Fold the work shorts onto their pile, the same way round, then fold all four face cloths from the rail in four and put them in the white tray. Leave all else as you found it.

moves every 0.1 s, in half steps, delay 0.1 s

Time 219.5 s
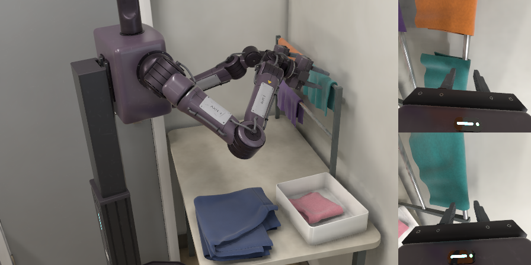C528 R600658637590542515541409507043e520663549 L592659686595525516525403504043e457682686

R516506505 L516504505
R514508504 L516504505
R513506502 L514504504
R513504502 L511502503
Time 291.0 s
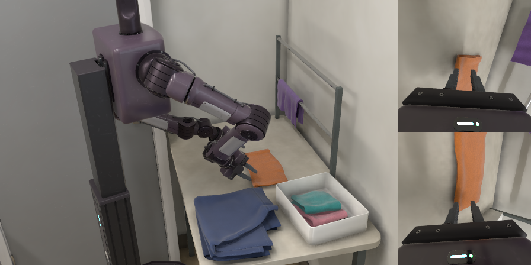C528 R534753637569568524565427522028e528657565 L526753687570568523564427522028e402693687

R497468504 L494468505
R497474504 L495474503
hold
R497496499 L498496501
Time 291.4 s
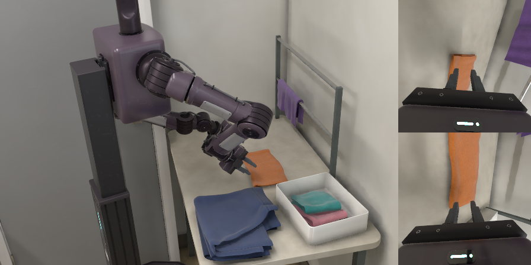C528 R534748638569568524564427522028e529655563 L525748687570568523564427522028e401693689

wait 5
R497500499
hold
hold
hold
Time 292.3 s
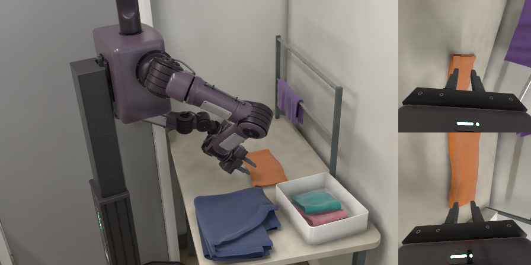C528 R534748638569568524564427522028e529655563 L525748687570568523564427522028e401693689

L502496504
L517488520502500499500e514504497
L540474547506498499500e530506498
L561456572510496497500e549506503
L578436597511494494500e564506509
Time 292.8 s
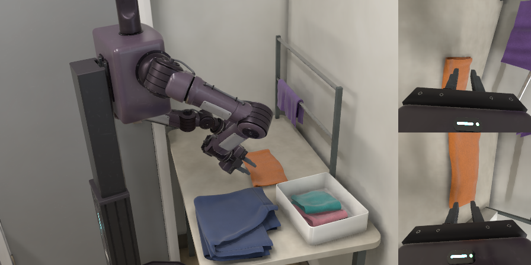C528 R533748638569568524564427522028e529655563 L532744695570567526563425521028e407694689

L586416615509492495500e578502511
L588398628509492495500e588496512
L585384632508492494500e597490512
L576374627505492493500e600482513
